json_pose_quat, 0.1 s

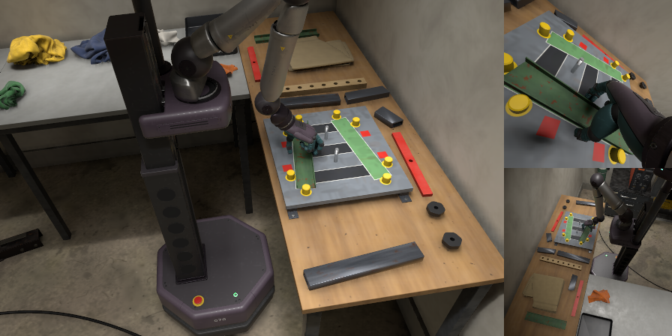R 372 -63 896, -1 0 -100, 99 -17 -1, 68, tips 15 5 124, 24 88 126, 6 88 125, -10 40 66, -21 40 59. Base. Camera 104 -1042 1804, 7 71 -70, 99 -15 -6
{"arm": {"position": [0.372, -0.063, 0.896], "rotation": [0.004, -0.764, -0.646, 0.002], "gripper": 0.068, "thumb": [0.015, 0.005, 0.124], "index": [0.024, 0.088, 0.126], "middle": [0.006, 0.088, 0.125], "ring": [-0.010, 0.040, 0.066], "little": [-0.021, 0.040, 0.059]}, "base": [0.000, 0.000, 0.000]}

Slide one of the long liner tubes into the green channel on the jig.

{"arm": {"position": [0.372, -0.066, 0.909], "rotation": [0.004, -0.768, -0.641, 0.002], "gripper": 0.067, "thumb": [0.015, 0.007, 0.124], "middle": [0.006, 0.087, 0.125], "ring": [-0.010, 0.041, 0.066], "little": [-0.021, 0.039, 0.059]}}
